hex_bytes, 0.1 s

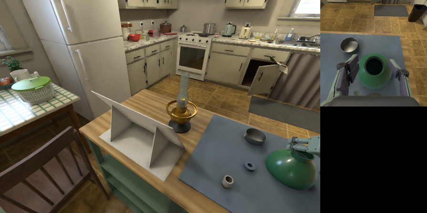R 529 415 313, 35 75 56, 85 0 -52, 78. Base. Head 29 35. Camera 1365, 0 58 81, 100 0 0

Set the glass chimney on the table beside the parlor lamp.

87872078A8407D97C958D800800800800800
